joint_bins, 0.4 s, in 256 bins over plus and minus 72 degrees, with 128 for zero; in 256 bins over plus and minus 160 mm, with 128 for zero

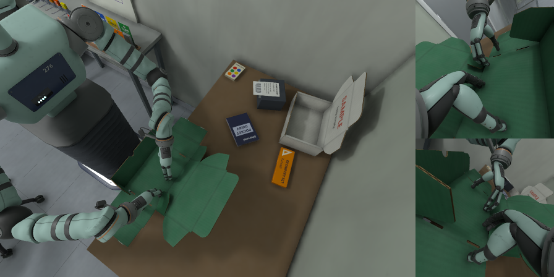R joints 55 39 -32 82 104 -82 -19, 573 -116 800, 1 7 -100, 25 97 8, 59, tips 12 3 105, 18 76 105, 4 74 105. L joints 50 24 -31 96 68 -85 34, 542 18 794, -6 -12 -99, -73 68 -4, 81, tips 14 8 103, 18 -86 105, 4 -88 105. Torso joints 178. Base. Camera 806 -107 1574, -22 37 -90, 85 53 1

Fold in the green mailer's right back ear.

116 143 135 141 137 127 125 191 128 128 128 128 128 128 128 129 128 128 128 128 128 128 128 128 215 128 128 128 128 128 128 128 128 128 128 128 128 128
